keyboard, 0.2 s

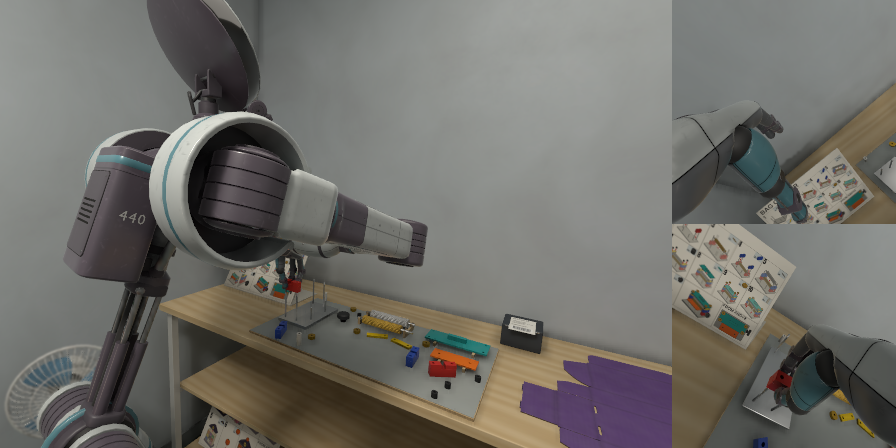R -156 392 1194, 1 100 3, 56 -3 83, 15, tips 21 39 153, 30 74 155, 5 75 154. L -242 -23 1483, 0 100 0, -68 0 -74, 119, tips 21 14 152, 30 -130 154, 6 -130 154. Camera 550, 1 14 99, 100 -4 0

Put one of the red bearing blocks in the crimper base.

R> f4 x14
